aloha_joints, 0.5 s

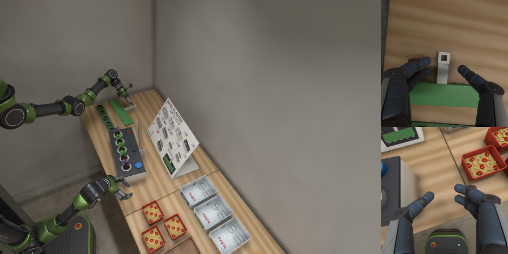R joints -16 2 127 31 -82 98, 552 -46 100, 65 3 -76, 4 -100 -1, 37, tips 0 -28 146, 12 26 147, -12 26 147. L joints 50 53 46 47 -100 59, 622 695 78, 39 13 -91, 33 -94 0, 49, tips 0 34 145, 12 -33 146, -12 -33 146. Torso joints 578. Base. Camera 590 -692 1221, 26 66 -71, 96 -26 11
[0.871, 0.927, 0.807, 0.813, -1.740, 1.027, 0.39, 0.000, 0.034, 0.145, 0.012, -0.033, 0.146, -0.012, -0.033, 0.146, -0.285, 0.031, 2.211, 0.537, -1.424, 1.708, 0.29, 0.000, -0.028, 0.146, 0.012, 0.026, 0.147, -0.012, 0.026, 0.147, 0.578, 0.000, 0.000, 0.000]

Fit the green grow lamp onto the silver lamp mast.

[0.873, 0.919, 0.687, 0.794, -1.650, 0.929, 0.39, 0.000, 0.034, 0.145, 0.012, -0.033, 0.146, -0.012, -0.033, 0.146, -0.285, 0.031, 2.211, 0.537, -1.424, 1.708, 0.29, 0.000, -0.029, 0.146, 0.012, 0.026, 0.147, -0.012, 0.026, 0.147, 0.578, 0.000, 0.000, 0.000]
